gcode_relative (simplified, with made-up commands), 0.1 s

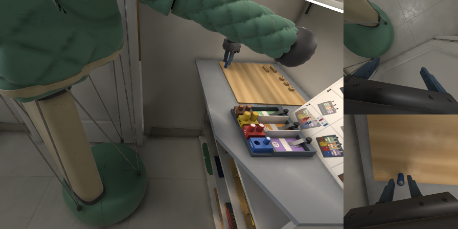R 765 -319 831, 0 0 -100, -54 -84 0, 34. L 14 352 656, 0 0 -100, 0 100 0, 110. Base. Camera -295 -707 1306, 61 44 -65, 63 -77 7

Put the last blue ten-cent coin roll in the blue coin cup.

G4 P0
